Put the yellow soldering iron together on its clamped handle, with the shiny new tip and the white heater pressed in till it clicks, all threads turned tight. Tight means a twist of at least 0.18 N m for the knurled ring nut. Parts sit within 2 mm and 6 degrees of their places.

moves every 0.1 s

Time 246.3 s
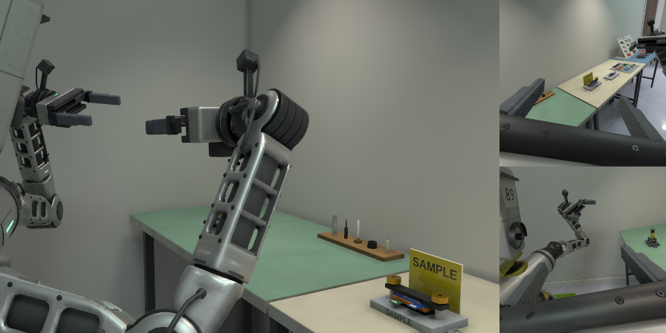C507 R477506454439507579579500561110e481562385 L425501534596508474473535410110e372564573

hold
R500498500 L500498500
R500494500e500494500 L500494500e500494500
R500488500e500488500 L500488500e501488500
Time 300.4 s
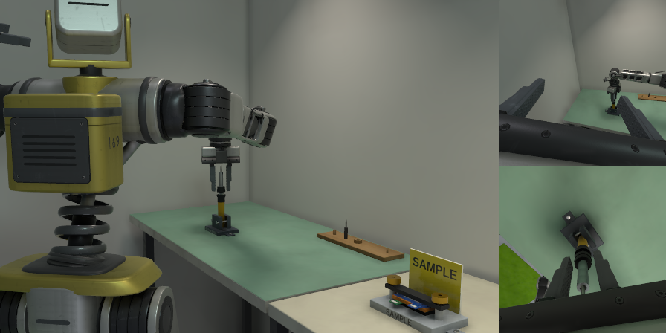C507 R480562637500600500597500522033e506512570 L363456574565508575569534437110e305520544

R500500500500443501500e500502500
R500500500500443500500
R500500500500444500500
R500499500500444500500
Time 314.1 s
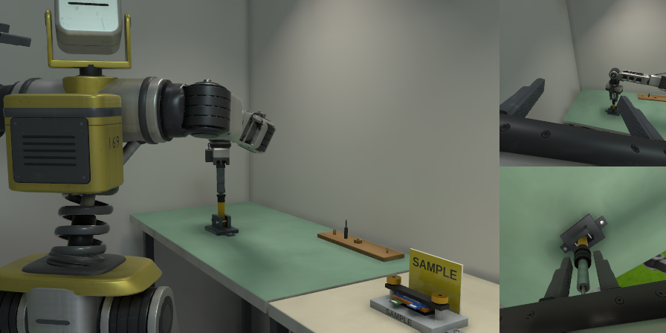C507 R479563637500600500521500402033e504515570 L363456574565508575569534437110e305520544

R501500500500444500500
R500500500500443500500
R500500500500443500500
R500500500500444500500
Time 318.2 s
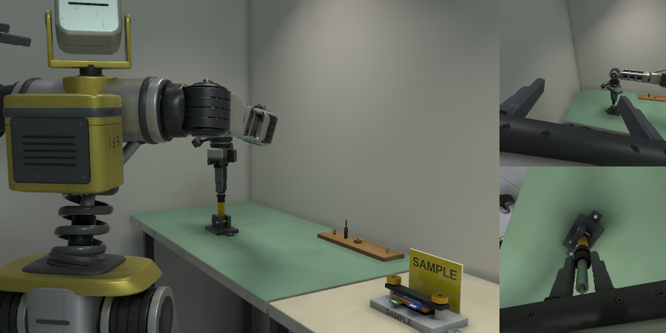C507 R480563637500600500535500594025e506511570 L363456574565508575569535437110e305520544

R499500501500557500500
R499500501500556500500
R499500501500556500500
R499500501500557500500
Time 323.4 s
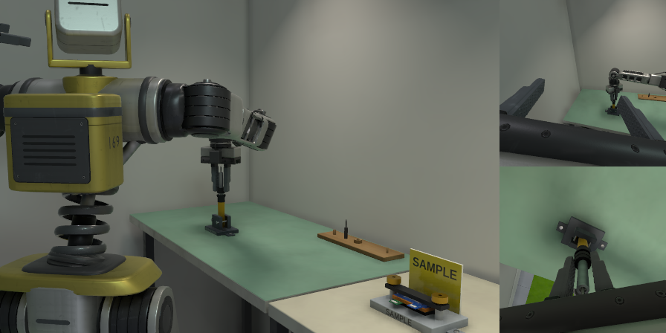C507 R480563637500600500588500453025e505514570 L363456574565508575569535437110e305520544

R499500500500553500500
R499500500500552500500
R499500500500552500500
R499500500500553500500
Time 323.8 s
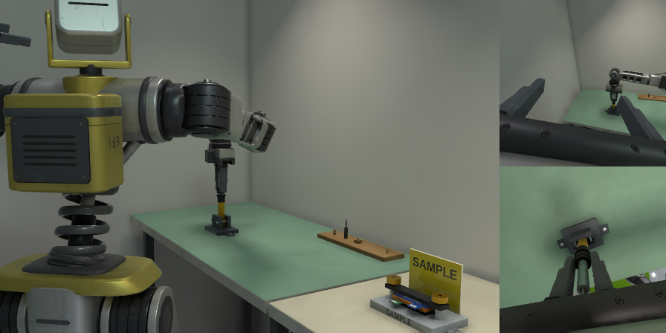C507 R480563637500600500530500405025e504515570 L363456574565508575569535437110e305520544

R499500500500553500500
R499500500500553500500
R500500500500552500500
R500500500500541500500
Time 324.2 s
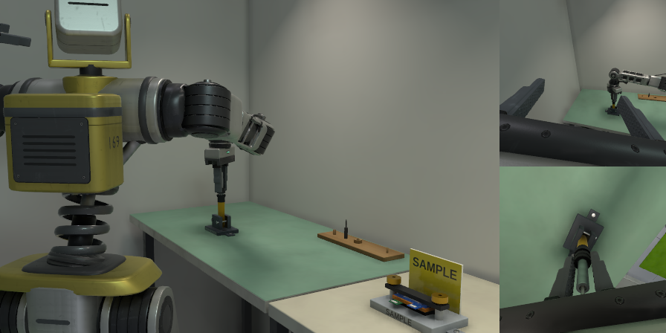C507 R479563637500600500456500410025e504517570 L363456574565508575569534437110e305520544

R500500500500522500500
hold
hold
R500500500500500500519
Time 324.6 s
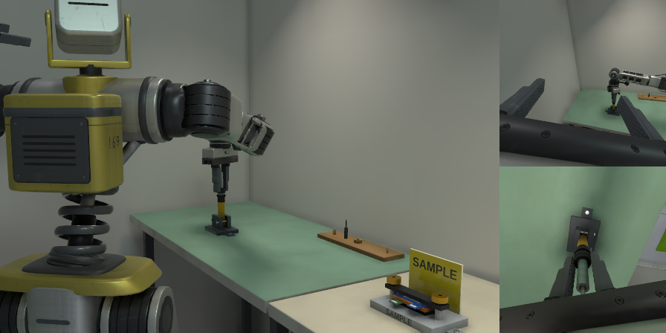C507 R479563638500600500440500420025e503517570 L363456574565508575569534437110e305520544

hold
hold
hold
R500499500
R500490500
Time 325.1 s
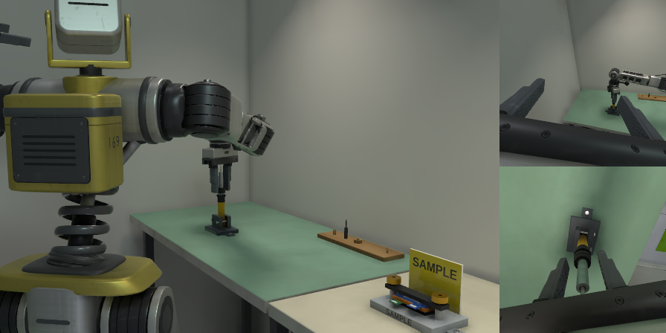C507 R479563637500600500440500420044e503517570 L363456574565508575569534437110e305520544

R501478500500500500504
R500465500
R499456500500500500504
R495452500
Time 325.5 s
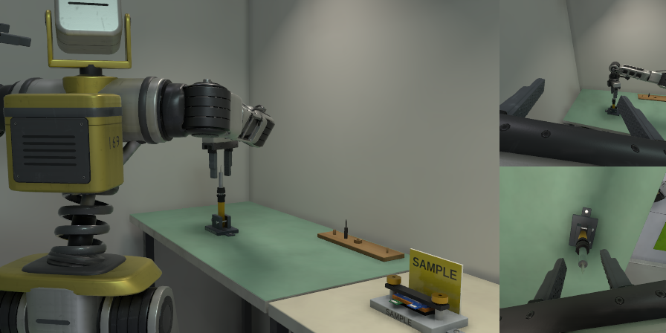C507 R479549638500600500440500420052e503510571 L363456574565508575569535437110e305520544

R490454500500500500506
R476463500
R466474500
R468484500
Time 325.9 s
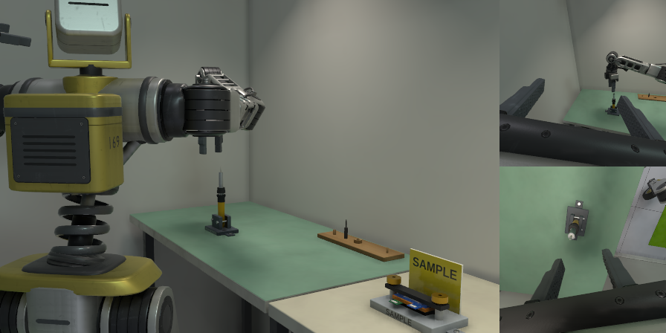C507 R470533637500600500440500420058e496501574 L363456574565508575569535437110e305520544

R479490500
R490495500
R497498500500501500503
hold
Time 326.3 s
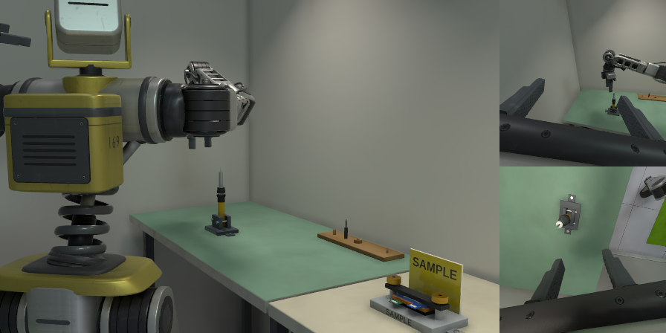C507 R465530637500600500439500421060e492498575 L363456574565508575569534437110e305520544

hold
hold
hold
hold
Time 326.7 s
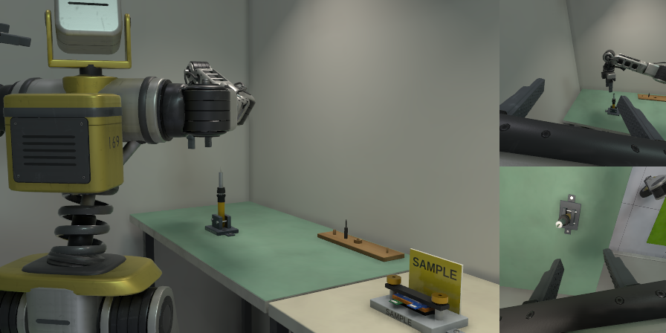C507 R465530637500600500439500421061e492498575 L363456574565508575569535437110e305520544

hold
hold
hold
hold
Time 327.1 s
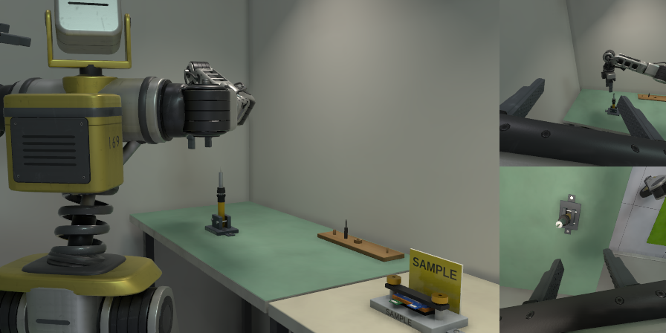C507 R465530637500600500439500421061e492498575 L363456574565508575569534437110e305520544

done
